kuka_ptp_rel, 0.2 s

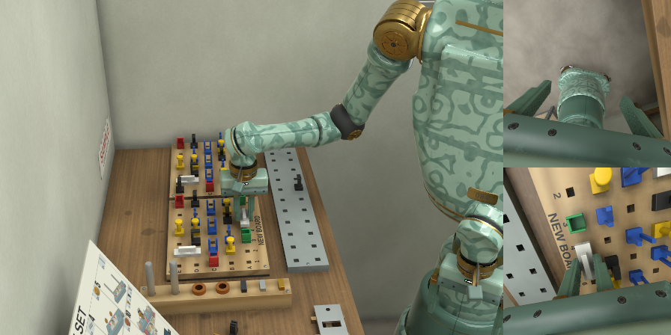R joints -14 22 36 102 71 -123 -21, 229 -521 855, 0 0 -100, 59 -81 0, 21. L joints 15 -3 -36 102 66 -149 99, 346 42 899, 0 0 -100, 0 -100 0, 110. Torso joints 440. Base. Camera 1315 165 1774, -73 -45 -52, -52 85 0

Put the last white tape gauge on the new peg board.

R: PTP_REL {A1 0.02, A2 -0.09, A3 -0.32, A4 -0.34, A5 -0.66, A6 0.52, A7 -0.27}
R: GRIP(0.0)
